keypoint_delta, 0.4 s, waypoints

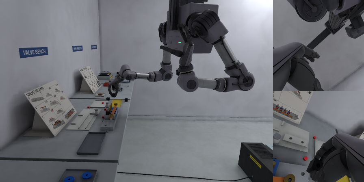R -179 396 1497, 0 100 1, -91 0 41, 23, tips 14 27 124, 22 65 126, 5 65 125, -12 42 56, -28 39 51. L 152 -28 877, -78 -62 -4, -62 78 -4, 96, tips 15 12 123, 26 -105 124, 5 -106 125, -16 -106 122, -40 -102 103. Base. Camera 545, 0 24 97, 100 -1 0

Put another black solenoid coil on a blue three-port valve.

R491509409489500516511500482t503521493i499488497m500490496r500499501l500500500 L500500500500500500500500500t500500500i500500500m500500500
